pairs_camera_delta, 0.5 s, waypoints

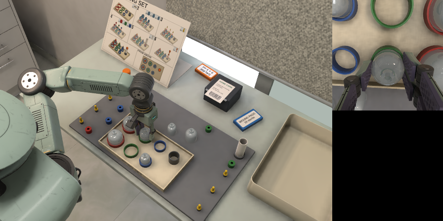R -77 82 1207, 0 64 77, -81 -45 37, 44. Base. Camera 1044, 0 -64 -77

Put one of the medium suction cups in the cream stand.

position x=+0 y=+1 z=+1 rotation rx=-0.1 ry=+0.0 rz=+0.0 grip=+15 | base forward=+0 left=+0 turn_left=+0.0
